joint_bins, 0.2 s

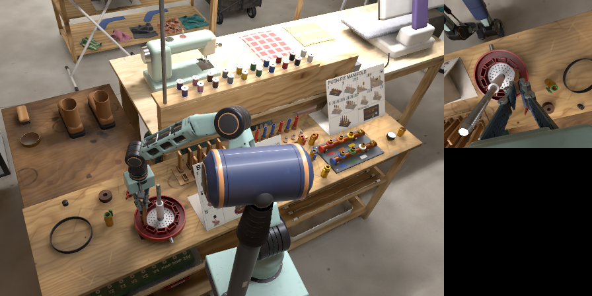R joints -4 42 50 104 -39 53 -119, 401 316 176, -1 1 -100, -16 99 1, 11. Torso joints 377. Base. Camera -443 394 1378, 63 -28 -72, -33 -94 8

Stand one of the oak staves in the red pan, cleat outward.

127 130 126 129 126 125 130 0 128 128 128 128
